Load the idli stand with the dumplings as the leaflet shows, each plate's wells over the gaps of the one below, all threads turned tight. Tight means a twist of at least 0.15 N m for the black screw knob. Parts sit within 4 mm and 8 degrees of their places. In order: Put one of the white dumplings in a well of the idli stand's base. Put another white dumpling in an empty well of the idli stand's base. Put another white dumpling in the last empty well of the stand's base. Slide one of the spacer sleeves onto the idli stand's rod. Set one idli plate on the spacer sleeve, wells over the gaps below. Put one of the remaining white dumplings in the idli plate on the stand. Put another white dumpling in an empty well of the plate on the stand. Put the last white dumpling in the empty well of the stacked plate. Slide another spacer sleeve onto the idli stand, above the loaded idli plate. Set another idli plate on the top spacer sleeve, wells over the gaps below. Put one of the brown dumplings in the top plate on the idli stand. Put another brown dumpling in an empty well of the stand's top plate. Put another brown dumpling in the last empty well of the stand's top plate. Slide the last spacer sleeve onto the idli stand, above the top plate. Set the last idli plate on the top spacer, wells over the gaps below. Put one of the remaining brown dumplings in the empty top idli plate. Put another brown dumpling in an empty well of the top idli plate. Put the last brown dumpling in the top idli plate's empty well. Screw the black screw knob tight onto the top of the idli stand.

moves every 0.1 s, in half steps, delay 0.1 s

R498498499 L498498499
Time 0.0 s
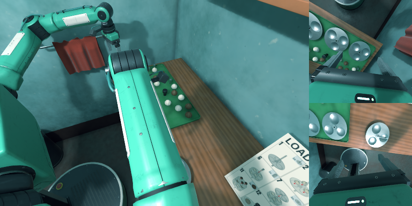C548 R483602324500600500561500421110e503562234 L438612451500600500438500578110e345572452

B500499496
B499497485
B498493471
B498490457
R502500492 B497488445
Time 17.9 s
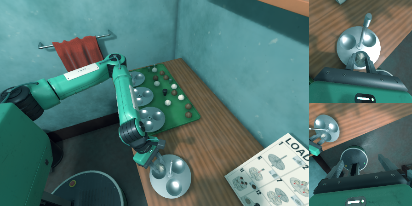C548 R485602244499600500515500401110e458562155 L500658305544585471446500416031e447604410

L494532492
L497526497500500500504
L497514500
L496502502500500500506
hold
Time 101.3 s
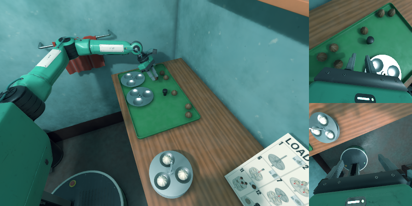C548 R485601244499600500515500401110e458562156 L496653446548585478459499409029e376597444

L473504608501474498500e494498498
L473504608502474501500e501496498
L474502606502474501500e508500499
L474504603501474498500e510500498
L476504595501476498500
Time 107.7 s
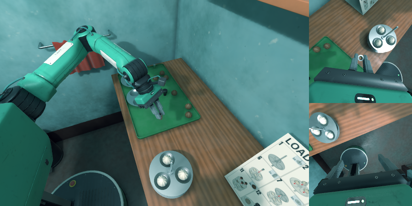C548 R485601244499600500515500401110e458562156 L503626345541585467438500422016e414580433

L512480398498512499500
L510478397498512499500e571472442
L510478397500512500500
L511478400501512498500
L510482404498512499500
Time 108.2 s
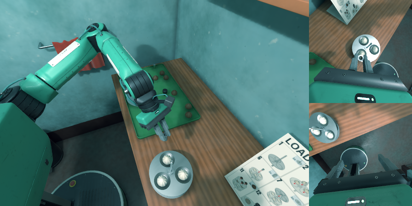C548 R485602244499600500515500401110e458562156 L506621316537585463429500429016e434572418

L505496431498508499500
L502514463500504500500
L499514486
hold
L499500502
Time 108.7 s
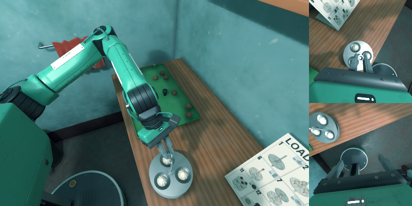C548 R485602244499600500515500401110e458562156 L507622303535585461426500433016e444571407

hold
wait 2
L496498502
L496498505
L496498505
hold
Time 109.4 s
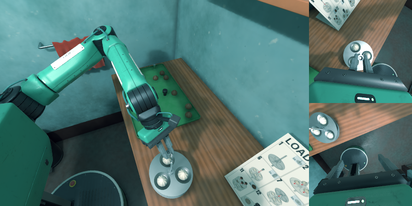C548 R485602244499600500515500401110e458562155 L507623303535585461426500433016e444571408

hold
hold
L500500497
L502500494
L504500493
L505500494
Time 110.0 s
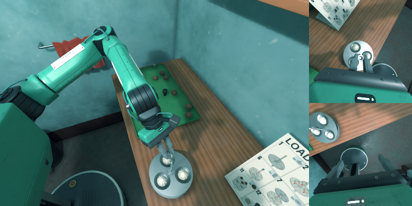C548 R485602244499600500515500401110e458562155 L508623303535585461426500433016e444571407

L505500494
L505502494
L504502493
L504502493
L502502494
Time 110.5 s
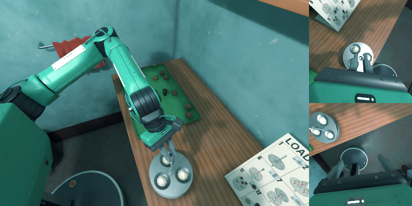C548 R485602244499600500515500401110e458562155 L510624301535585461426500433016e446572405

L501504498
L500508500
L498508499
L497508500e501500498
L499508502
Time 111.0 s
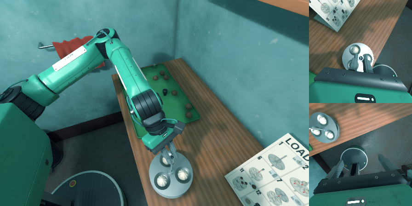C548 R485602244499600500515500401110e458562155 L510626300535585461426500433016e447573404

L499506502
L497502500
hold
hold
L497500500
L497514500
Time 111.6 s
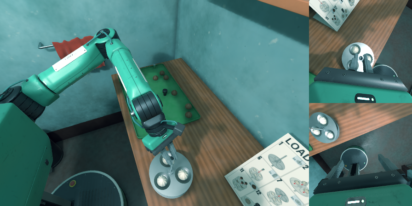C548 R485602244499600500515500401110e458562155 L510627300535585461426500433016e447573404

L499532502
L499546502
L497554500
L497556500
L497554500e509522495
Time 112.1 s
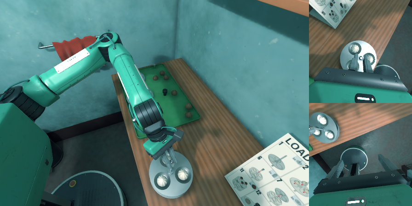C548 R485602244499600500515500401110e458562155 L511637300535585461426500433016e449578404

L497546500
L497534500
L497524500
L499518502498500499512
hold
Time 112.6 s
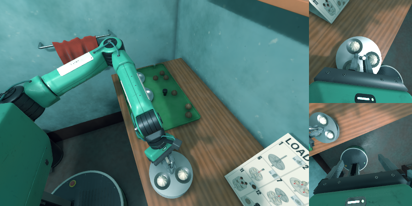C548 R485602244499600500515500401110e458562155 L511649300535585461426500433016e450582404

L497502500
hold
L496496502
L487486513
L476478529500500500508
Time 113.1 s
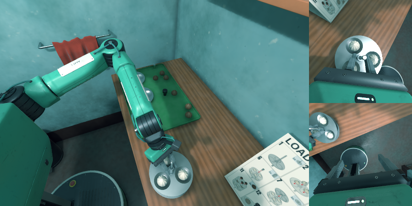C548 R485602244499600500515500401110e458562155 L510650300535585460426500433028e450584404

L467478556500504500500
L462482577500508500500
L461492590500508500500e430504569
L466502594500508500500e425506565
L468506595500510500500
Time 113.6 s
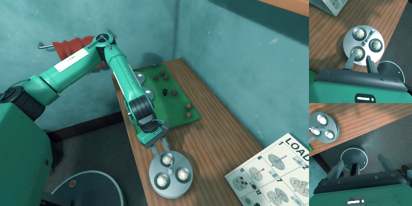C548 R485602244499600500515500401110e458562155 L502646316534585459423500436036e437583419

L469508597502510501500
L469506597502510501500
L468506595500510500500
L468506595500510500500e416518542
L469506597499510502500e421516533
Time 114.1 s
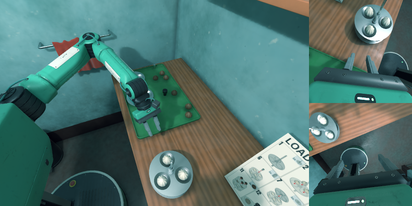C548 R485601244499600500515500401110e458562156 L494648343530585456417500444036e414589435

L470506595499510502500e422516528
L469508594502510501500
L469506594503510500500
L470506595500508500500
L469506597500508500500
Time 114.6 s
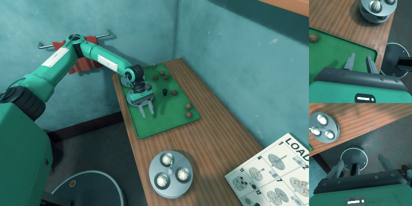C548 R485602244499600500515500401110e458562156 L486650369526585454413500451036e391593442

L468504595500510500500
L469506594502510501500
L470506595502510501500
L470506595500510500500
L469506594500510500500
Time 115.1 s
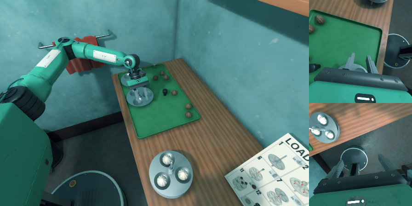C548 R485601244499600500515500401110e458562156 L478652396522585452409500459036e375597444

L470504589500508500500
L473508582502508501500
L482518556502506501500
L491524526
L495516509
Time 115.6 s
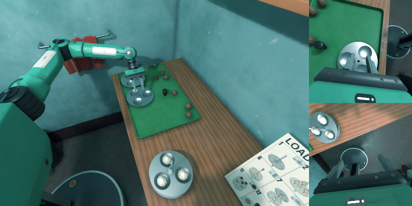C548 R485601244499600500515500401110e458562156 L471655419518585450406500467036e368599444

hold
hold
hold
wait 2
L499496494
hold
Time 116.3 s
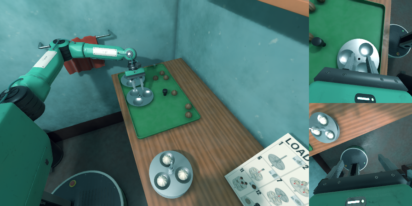C548 R485601244499600500515500401110e458562156 L471657420517585450406500467036e368599444

hold
L500498497
hold
L498500499
L497514500
L497528500
L498534499
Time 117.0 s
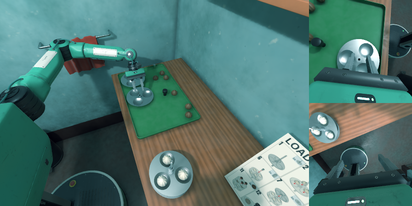C548 R485601244499600500515500401110e458562156 L471659420517585450406500467036e368599444

L498534499
L498530499e509498502
L498524499e509496502
L498512499e507498501
L498502499e504502501
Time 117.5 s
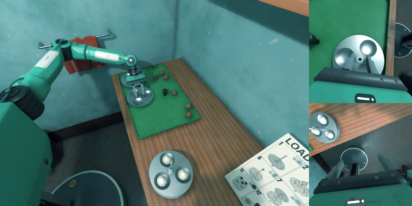C548 R485601244499600500515500401110e458562156 L471668420517585450406500467036e370599444

Le503500503
L498496499501500498479
hold
L498500499500500500500
hold
